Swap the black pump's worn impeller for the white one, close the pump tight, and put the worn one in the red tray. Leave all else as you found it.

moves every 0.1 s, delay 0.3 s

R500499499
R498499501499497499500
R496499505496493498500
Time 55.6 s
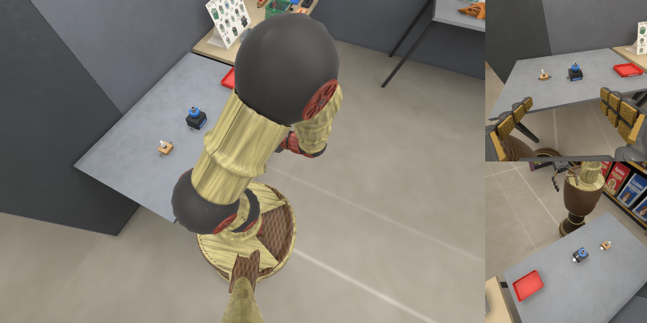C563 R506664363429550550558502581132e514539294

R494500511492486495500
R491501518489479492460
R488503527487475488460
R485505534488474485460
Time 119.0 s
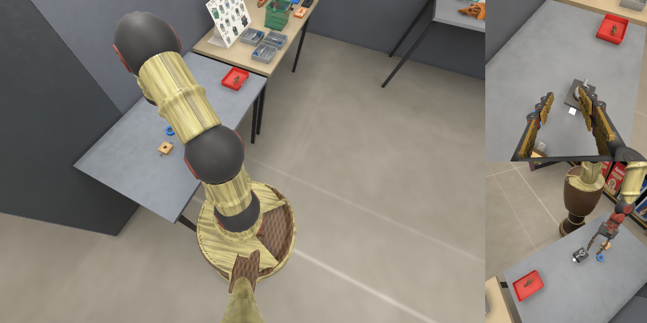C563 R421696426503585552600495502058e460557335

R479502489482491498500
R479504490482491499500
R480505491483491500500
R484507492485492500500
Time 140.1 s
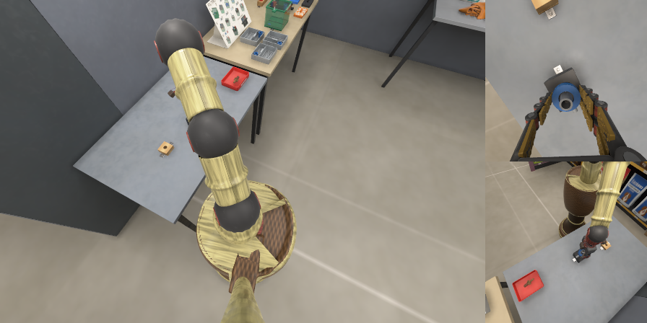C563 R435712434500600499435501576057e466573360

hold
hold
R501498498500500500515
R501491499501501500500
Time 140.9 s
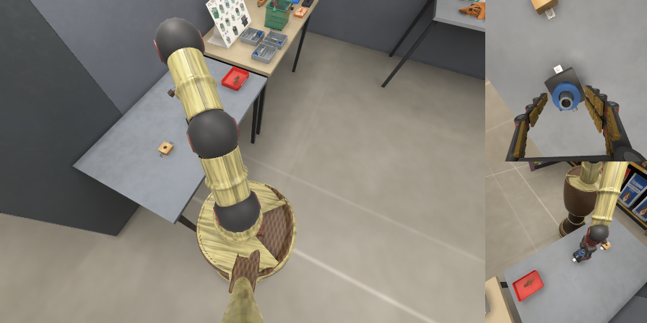C563 R435710434501600500436501577084e467573359

R501475499504498498540
R501484500508496497537
R501487501512494496500
R501488499515493495500
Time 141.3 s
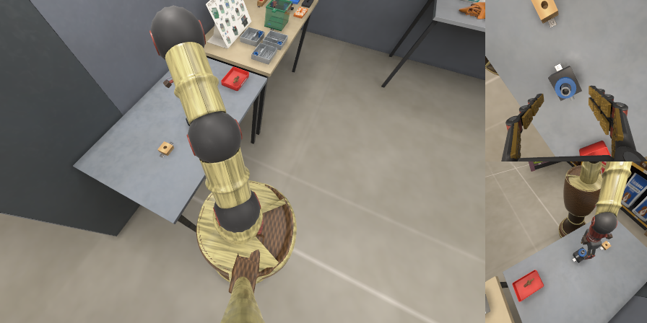C563 R435695434500600502435498576099e469565353

R501488499517492494500
R501487500518492494500
R502487500517492495500
R501487500517492495500
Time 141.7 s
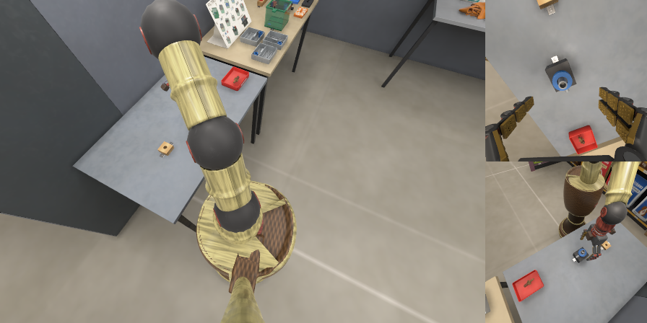C563 R435690434505598521428489569132e469558345

R501487500517492494500
R500487500517492495500
R501488500516492495500
R501490500513494496500
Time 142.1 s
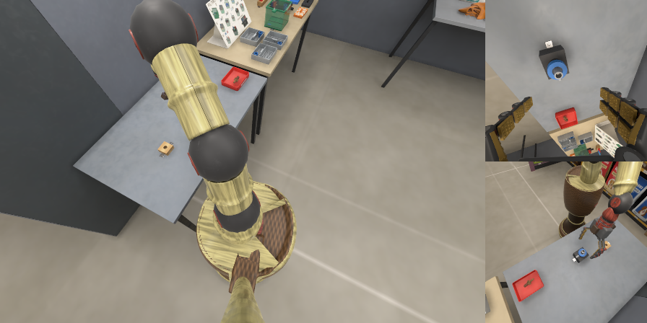C563 R435686435508588546419479555132e469554336

R500492500510496497500
hold
hold
R501498499
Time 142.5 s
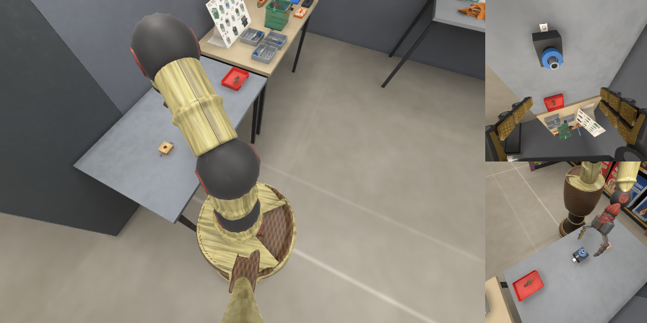C563 R435681436507576564413474541132e471555327

hold
hold
hold
hold
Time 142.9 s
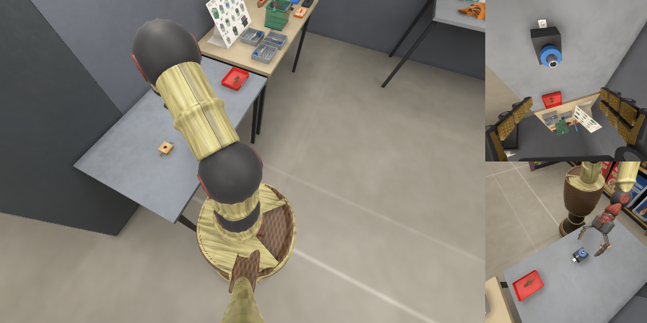C563 R435681436507575566412474540132e471557326

hold
R501498498
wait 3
R501499499
hold
hold
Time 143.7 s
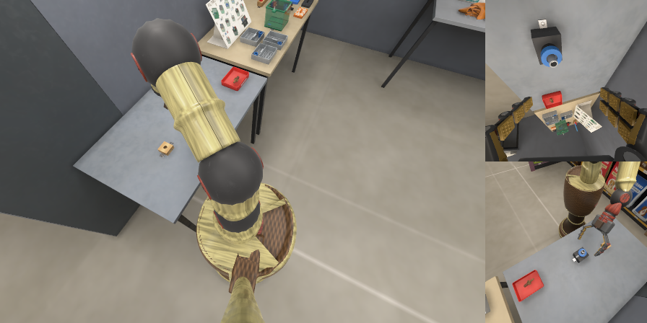C563 R435681436507575566412474540132e471556325

hold
hold
hold
hold
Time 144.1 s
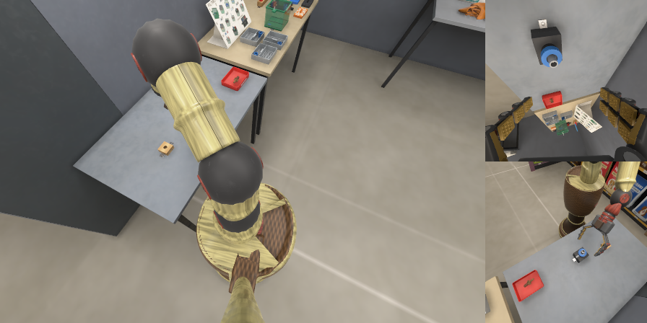C563 R435681436508575566412474540132e471557325

hold
hold
hold
hold
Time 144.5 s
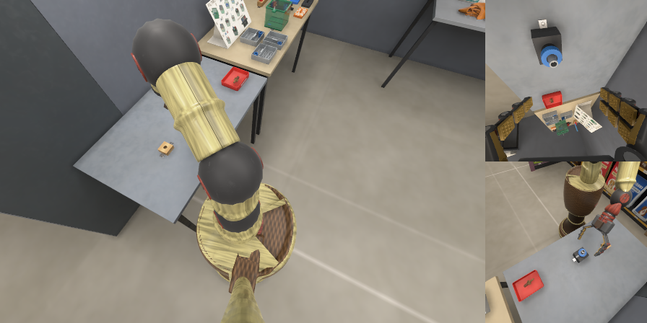C563 R435681436508575566412474540132e471557325

hold
